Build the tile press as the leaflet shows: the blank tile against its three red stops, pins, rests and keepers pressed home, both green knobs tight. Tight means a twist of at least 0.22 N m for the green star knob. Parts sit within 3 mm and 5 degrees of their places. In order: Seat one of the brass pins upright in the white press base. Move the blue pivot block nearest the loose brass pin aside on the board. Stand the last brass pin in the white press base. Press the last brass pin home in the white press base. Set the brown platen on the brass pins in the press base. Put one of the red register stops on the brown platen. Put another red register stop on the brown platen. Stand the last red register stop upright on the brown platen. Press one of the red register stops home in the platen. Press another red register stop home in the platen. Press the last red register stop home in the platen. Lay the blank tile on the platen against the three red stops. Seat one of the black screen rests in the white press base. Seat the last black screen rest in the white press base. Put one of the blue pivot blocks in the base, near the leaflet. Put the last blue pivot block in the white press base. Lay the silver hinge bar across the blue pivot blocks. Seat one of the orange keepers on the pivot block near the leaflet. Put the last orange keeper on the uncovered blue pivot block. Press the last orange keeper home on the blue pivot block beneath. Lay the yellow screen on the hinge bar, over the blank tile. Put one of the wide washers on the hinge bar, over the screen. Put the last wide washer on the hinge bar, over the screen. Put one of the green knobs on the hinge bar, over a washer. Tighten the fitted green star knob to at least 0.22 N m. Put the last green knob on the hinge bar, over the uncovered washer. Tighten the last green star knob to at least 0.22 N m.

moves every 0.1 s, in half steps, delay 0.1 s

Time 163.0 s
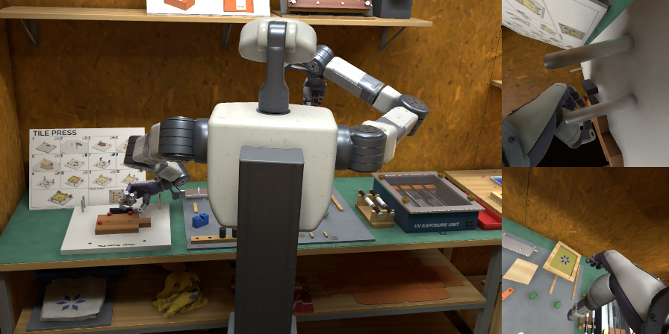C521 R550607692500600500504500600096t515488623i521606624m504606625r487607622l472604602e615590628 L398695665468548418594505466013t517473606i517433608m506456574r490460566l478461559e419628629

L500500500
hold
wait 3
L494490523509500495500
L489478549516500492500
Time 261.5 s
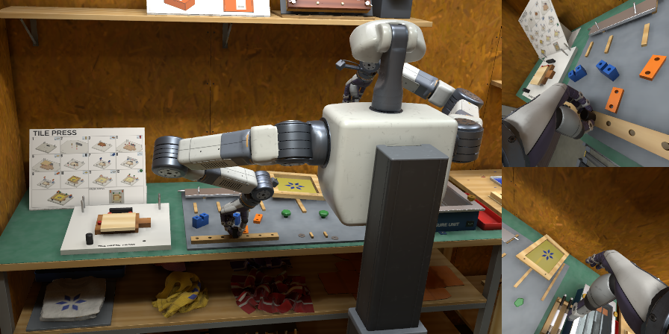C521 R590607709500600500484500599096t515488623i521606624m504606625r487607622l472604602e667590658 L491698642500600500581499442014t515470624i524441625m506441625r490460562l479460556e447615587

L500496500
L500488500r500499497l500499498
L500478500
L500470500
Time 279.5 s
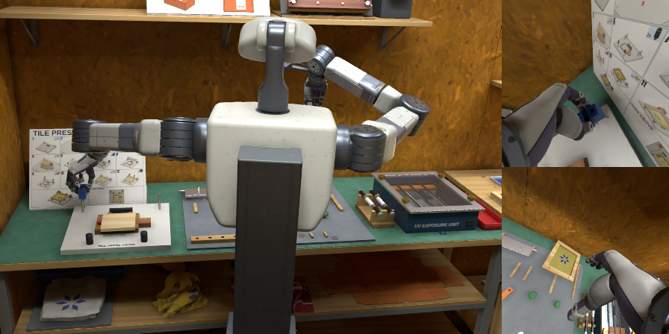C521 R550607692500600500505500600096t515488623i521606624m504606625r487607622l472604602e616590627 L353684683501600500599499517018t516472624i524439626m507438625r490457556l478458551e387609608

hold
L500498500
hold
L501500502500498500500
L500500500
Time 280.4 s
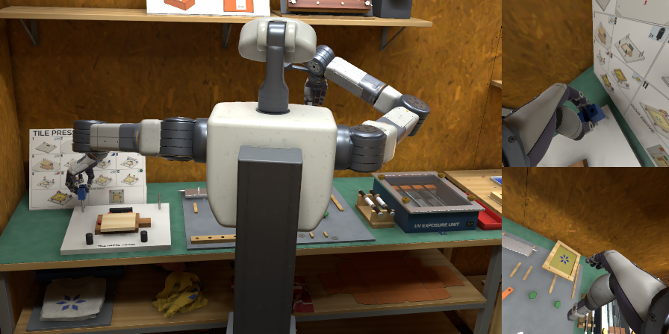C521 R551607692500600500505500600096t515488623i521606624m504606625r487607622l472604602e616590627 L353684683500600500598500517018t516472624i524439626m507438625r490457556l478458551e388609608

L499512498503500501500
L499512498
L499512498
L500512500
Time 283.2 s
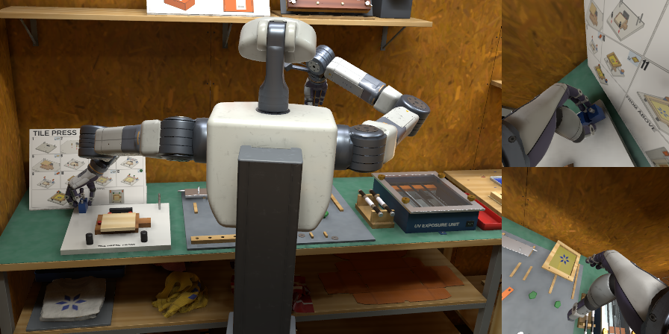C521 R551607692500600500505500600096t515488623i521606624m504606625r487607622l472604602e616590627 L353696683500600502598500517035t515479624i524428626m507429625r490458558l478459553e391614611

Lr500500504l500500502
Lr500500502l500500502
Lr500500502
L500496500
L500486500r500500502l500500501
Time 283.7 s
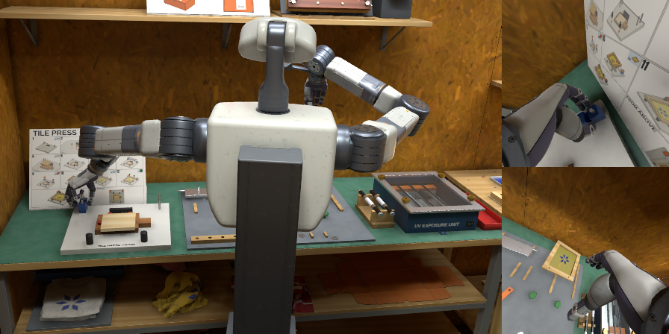C521 R551607692500600500505500600096t515488623i521606624m504606625r487607622l472604602e616590627 L353696683500600502598500517034t515478624i524429625m507429625r490459564l478460558e391614611

L503472501500502500500t500502500i500498500m500498500r500501501
L511454499500514500500l501500501
L526438498500526500500
L549432494500536500500
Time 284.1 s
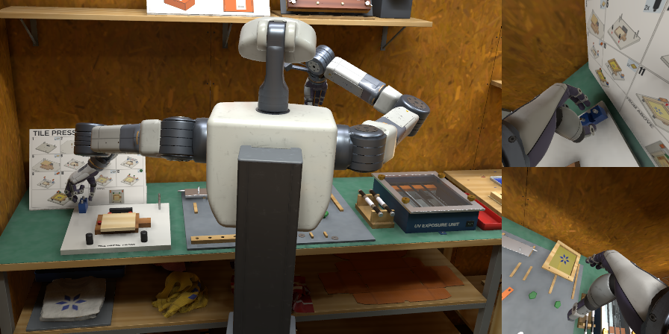C521 R551607692500600500505500600096t515488623i521606624m504606625r487607622l472604602e616590627 L354690683500600502599500512037t515479624i524427625m507427625r490460566l478460559e388612609

L570434495500540500500l500501501
L585448494500542500500e472466460
L594458493500542500500
L598468493500542500500
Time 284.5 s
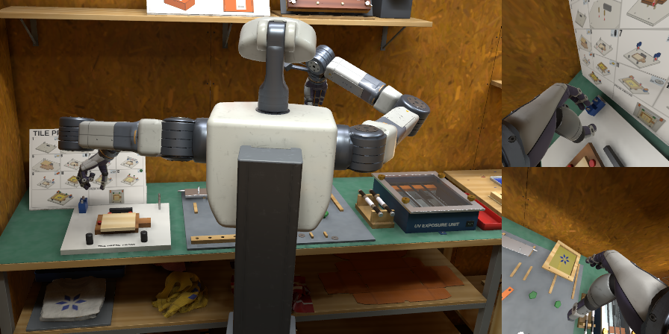C521 R551607692500600500505500600096t515488623i521606624m504606625r487607622l472604602e616590627 L368678682500600502599500485038t515480624i524427625m507427625r490460566l479461560e381605599

L598472493499542498500
L599476495499542498500
L601482494500542500500
L603486493500542500500
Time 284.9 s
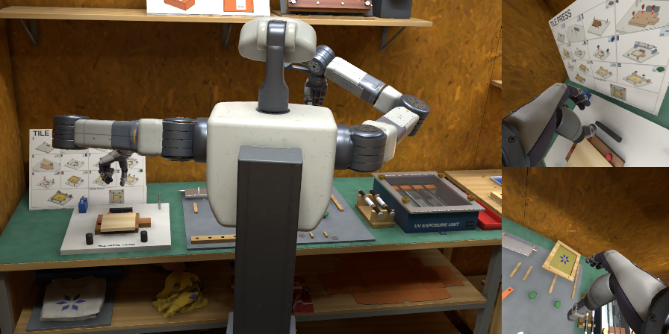C521 R551607692500600500505500600096t515488623i521606624m504606625r487607622l472604602e616590627 L387673681500600502591500459038t515480624i524427625m507427625r490460566l478461560e379602595

L602488491500542500500
L603490493499542498500e501492506
L603494493499542498500
L603496493499542498500
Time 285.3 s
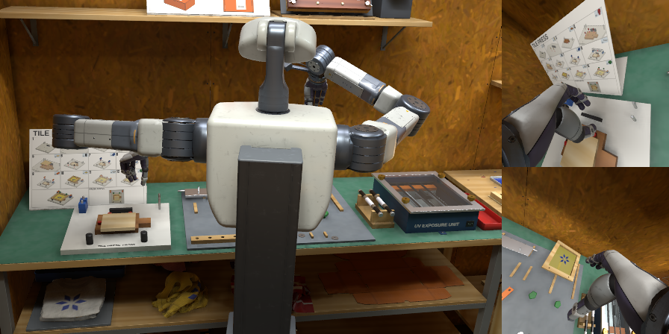C521 R551607692500600500505500600096t515488623i521606624m504606625r487607622l472604602e616590627 L407670679501600501576500435038t515480624i524427625m507427625r490460566l478461560e379602595

L602498491498542501500
L600500492500542500500
L603502493500542500500
L603504493500542500500
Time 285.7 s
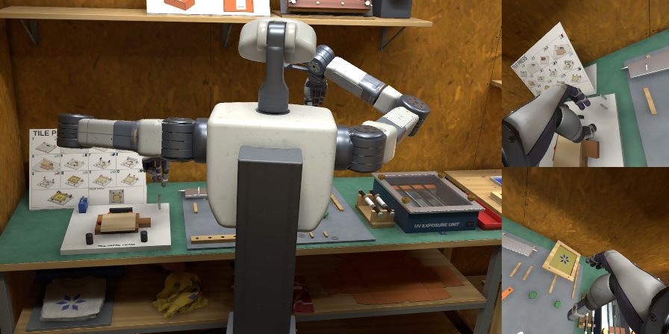C521 R551607692500600500505500600096t515488623i521606624m504606625r487607622l472604602e615590627 L426670678500600501554501416038t515480624i524427625m507427625r490460566l478461560e381602599

L605508492500542500500
L603510493500542500500e525508539
L603514493499542498500e525508539
L601514494500542500500e532510544
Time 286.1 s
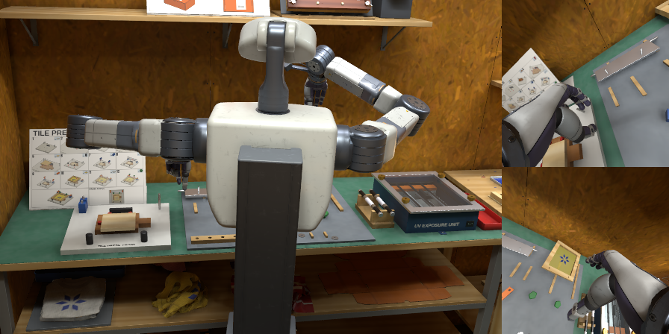C521 R551607692500600500505500600096t515488623i521606624m504606625r487607622l472604602e615590627 L447672676500600501529500404038t515480624i524427625m507427625r490460566l478461560e385605605

L600520492500542500500e534516543
L600524492500542500500e536518542
L596532494500542500500e538520541
L594538493500544500500
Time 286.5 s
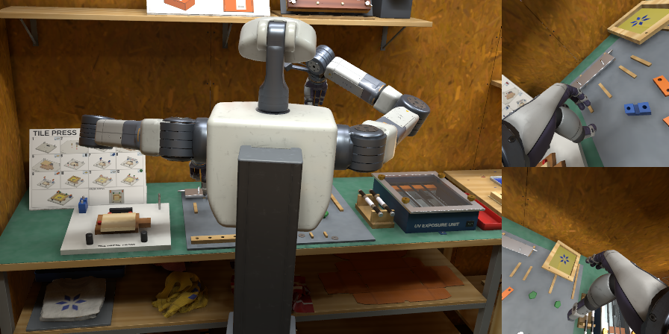C521 R551607692500600500505500600096t515488623i521606624m504606625r487607622l472604602e616590627 L466676675500600500501500400038t515480624i524427625m507427625r490460566l478461560e391607614

L589542494500542500500
L580552494500540500500
L568558496500538500500
L544556497499530498500
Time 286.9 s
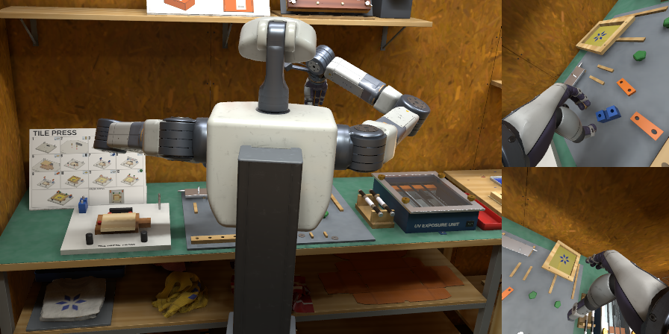C521 R551607692500600500505500600096t515488623i521606624m504606625r487607622l472604602e616590627 L483685674500600500473500404038t515480624i524427625m507427625r490460566l478461560e400613621

L524544499499522498500
L508526498500512500500e506506503
Le502496504
hold
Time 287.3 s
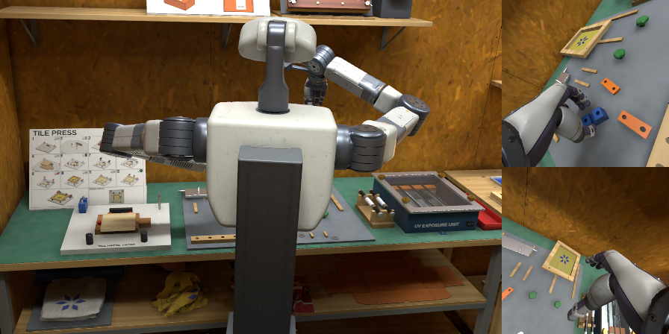C521 R550607692500600500505500600096t515488623i521606624m504606625r487607622l472604602e616590627 L487692673500600500460500408038t515480624i524427625m507427625r490460566l478461560e403616623

L500500500
hold
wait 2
L500512500
L499524498500498500500
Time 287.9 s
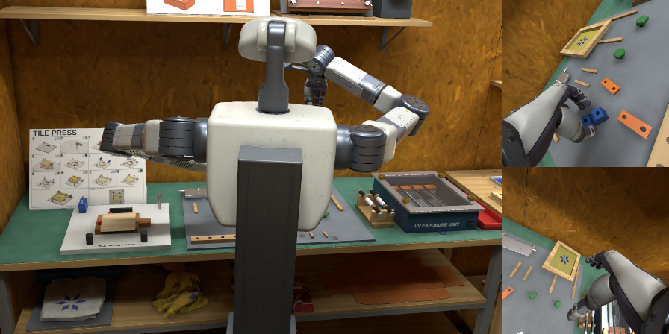C521 R551607692500600500505500600096t515488623i521606624m504606625r487607622l472604602e616590627 L487692673500600500460500408038t515480624i524427625m507427625r490460566l478461560e404616624

L499530498
L500526500
L501522502
L500520500
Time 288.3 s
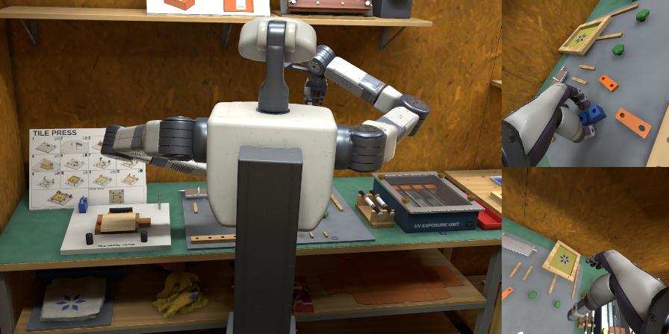C521 R551607692500600500505500600096t515488623i521606624m504606625r487607622l472604602e616590627 L487697673500600500461500408038t515480624i524427625m507427625r490460566l478461560e404619623

L500514500
hold
L500500500
Lt500495500i500504500m500505500
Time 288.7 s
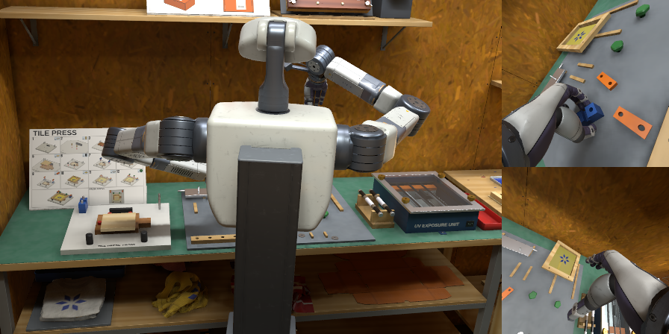C521 R551607692500600500505500600096t515488623i521606624m504606625r487607622l472604602e616590627 L487700673500600500461500408038t515480624i524427625m507427625r490460566l478461560e405620623

hold
Li500504500m500505500
Lt500496500i500504500m500505500
Lt500496500i500504500m500505500
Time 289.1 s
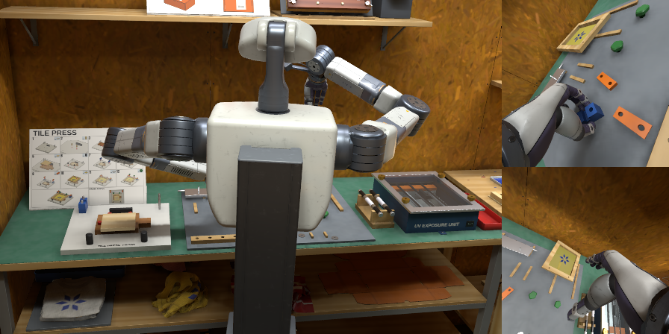C521 R551607692500600500505500600096t515488623i521606624m504606625r487607622l472604602e616590627 L487700673500600500461500408028t515475624i524431625m507432625r490460566l478461560e405620623

Li500504500m500505500
Lt500496500i500504500m500506500
Lt500501500i500504500m500501500
Li500504500
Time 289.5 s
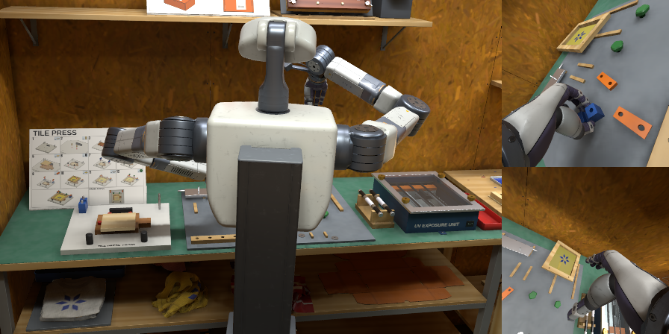C521 R551607692500600500505500600096t515488623i521606624m504606625r487607622l472604602e616590627 L487700673500600500461500408021t515473625i524436625m507437626r490460566l478461560e405620623

Lt500495499i499501500m499504499
Lt501485496i499503499m499508497r500499498l500499498
Lt502477493i498507497m499511495r500500497l501500497
Lt502477493i499509497m500511495r500500497l501499497
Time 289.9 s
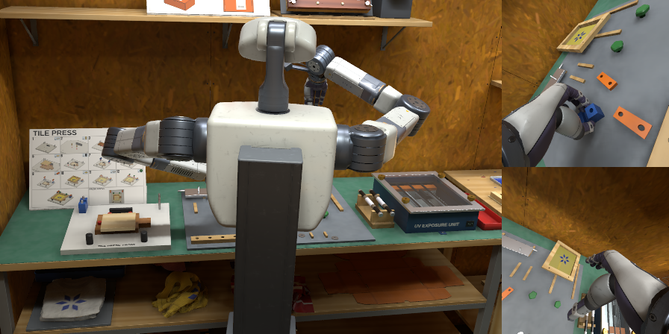C521 R551607692500600500505500600096t515488623i521606624m504606625r487607622l472604602e616590627 L487700673500600500461500408019t515472624i524436625m506438626r490460565l478461559e405620623

Lr500500497l501499497
Li499509497r500500497
Lr500500497l500500498
Lr500500497l500500498
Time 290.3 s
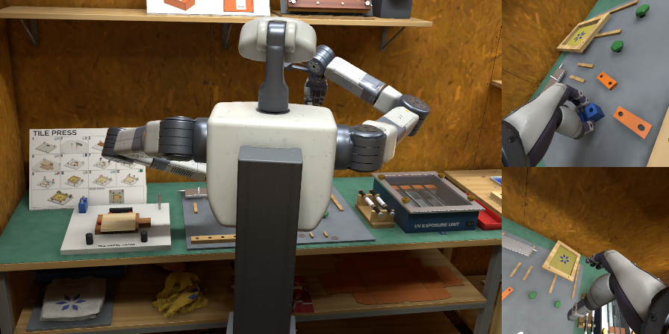C521 R551607692500600500505500600096t515488623i521606624m504606625r487607622l472604602e616590627 L487700673500600500461500408018t516471624i524437625m507438625r490460561l479460555e405620623

hold
L500494500r500499497l500499498
L500482500
L490466503502506499500
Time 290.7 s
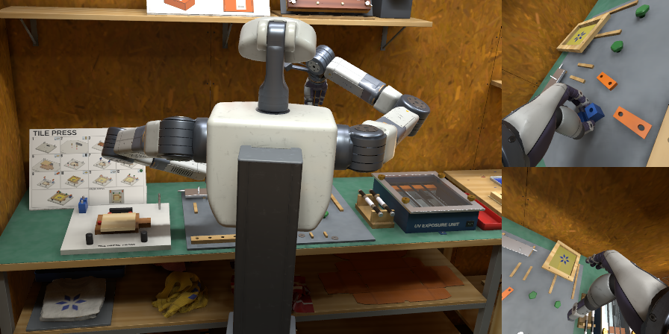C521 R551607692500600500505500600096t515488623i521606624m504606625r487607622l472604602e616590627 L487699673500600500461500408018t516471624i524437625m507438625r490459558l479459553e405620623

L473450510500518500500t501479493r499499499l500499498
L448442516500530500500e454432481
L424440524497538499500e448416475
L412450526499540498500r500498499e450414470
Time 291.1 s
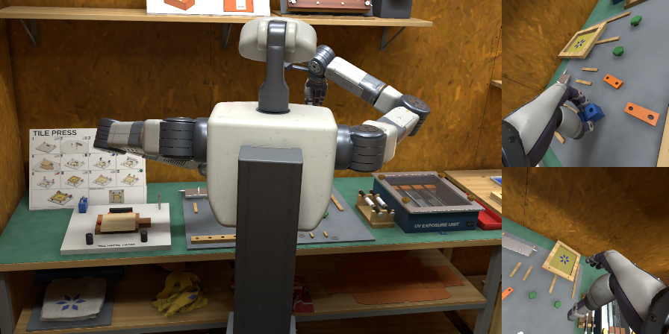C521 R551607692500600500505500600096t515488623i521606624m504606625r487607622l472604602e616590627 L481690675500600500449500414018t516471624i524437625m507438625r490458557l478458551e400613621

L408462528499538498500e459426470
L411472529500536500500
L416478529500534500500
L420482529500534500500
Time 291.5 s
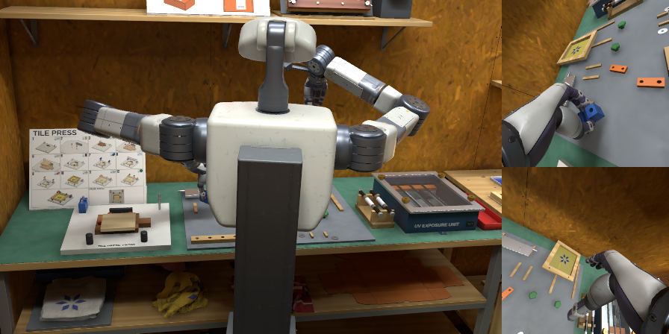C521 R551607692500600500505500600096t515488623i521606624m504606625r487607622l472604602e616590627 L463683681500600500429500429018t516471624i524437625m507438625r490457556l478458550e392598616

L415488527500536500500e481528472
L405490530500538500500
L396494530500540500500
L395496533500542500500
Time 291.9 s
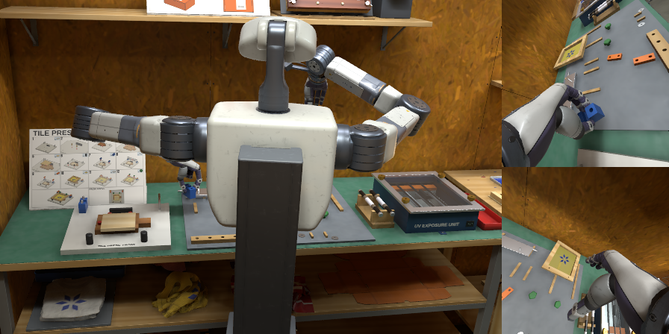C521 R551607692500600500505500600096t515488623i521606624m504606625r487607622l472604602e616590627 L446680686500600500415500447018t516471624i524437625m507438625r490457556l478458550e388601610

L398504534500544500500
L404510533500542500500
L419516527500536500500
L438520519501528502500
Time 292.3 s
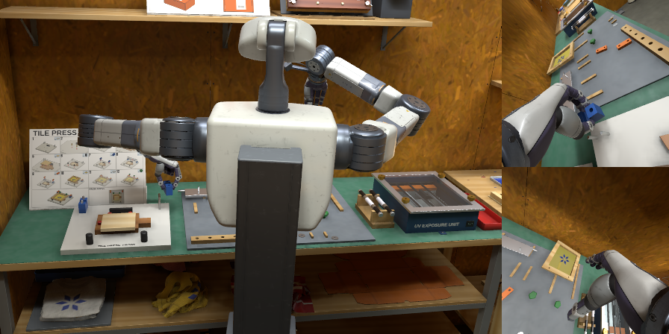C521 R551607692500600500505500600096t515488623i521606624m504606625r487607622l472604602e616590627 L427681693500600500404500473018t516471624i524437625m507438625r490457556l478458550e390607613

L463518511501516502500
L483508507501508502500
hold
L500500500
